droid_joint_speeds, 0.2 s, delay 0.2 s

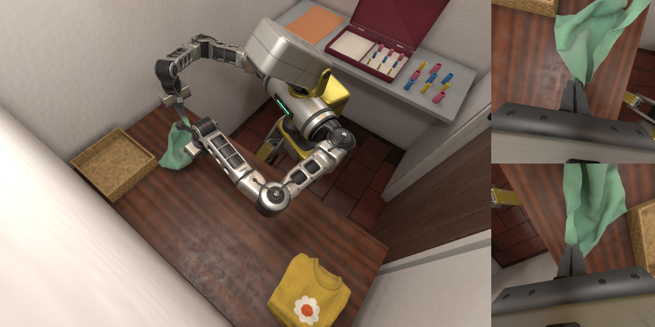R joints 79 58 -62 106 94 -106 -54, 416 -264 1000, -4 9 -100, 98 21 -2, 2. L joints 92 16 -82 95 -90 81 9, 436 -49 999, 11 -28 -95, -94 -34 -1, 2. Torso joints 387. Base. Camera 554 479 1811, -27 -43 -86, -87 48 3

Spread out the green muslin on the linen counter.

[0.24, -0.19, -0.09, -0.07, 0.18, -0.04, 0.20, 1.00, 0.12, 0.34, 0.10, 0.32, 0.20, 0.22, -0.05, 1.00, -0.004, 0.000, 0.000, 0.00]
